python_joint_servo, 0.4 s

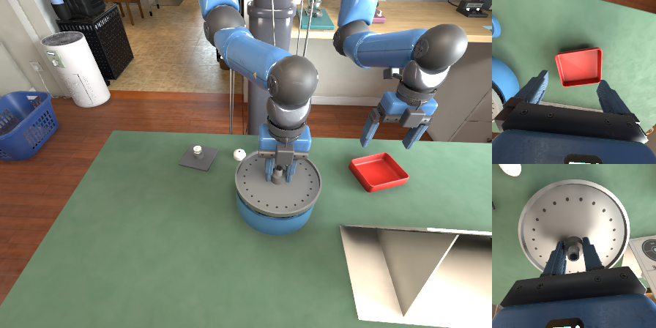R joints -26 29 72 0 -101 26, 554 15 106, 0 0 -100, 0 100 0, 33. L joints 10 5 109 0 -114 -10, 446 281 121, 0 0 -100, 0 100 0, 94. Torso joints 764. Base. Camera 915 -42 524, -68 -3 -73, -5 100 1
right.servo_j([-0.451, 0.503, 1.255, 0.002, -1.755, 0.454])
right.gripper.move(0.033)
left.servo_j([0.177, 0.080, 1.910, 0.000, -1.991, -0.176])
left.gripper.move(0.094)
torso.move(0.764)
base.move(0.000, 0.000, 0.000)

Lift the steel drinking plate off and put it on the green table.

right.servo_j([-0.446, 0.531, 1.399, 0.002, -1.930, 0.449])
right.gripper.move(0.000)
